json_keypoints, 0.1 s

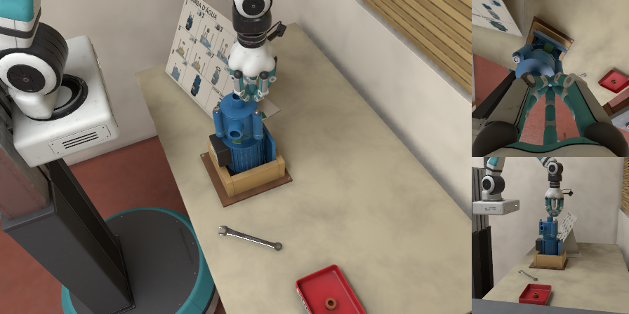R 478 -121 310, -3 3 -100, -45 -89 -1, 7, tips 0 -12 147, 11 -4 146, 6 8 146, -7 9 146, -11 -4 146. Base. Camera 230 -786 973, 17 60 -78, 93 -37 -8
{"arm": {"points": [482.0, -125.1, 429.7, 484.0, -109.2, 310.0, 471.9, -133.2, 309.7], "thumb": [0.0, -12.2, 146.6], "index": [10.8, -4.1, 146.3], "middle": [6.4, 8.3, 146.3], "ring": [-6.8, 9.3, 146.2], "little": [-10.5, -3.5, 146.3]}, "base": [0.0, 0.0, 0.000]}

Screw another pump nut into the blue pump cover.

{"arm": {"points": [482.6, -116.4, 432.9, 477.8, -101.1, 313.3, 478.3, -126.5, 312.7], "thumb": [0.0, -11.4, 146.8], "index": [10.1, -3.1, 146.7], "middle": [6.4, 9.3, 146.3], "ring": [-6.0, 8.4, 146.4], "little": [-9.7, -3.7, 146.5]}}
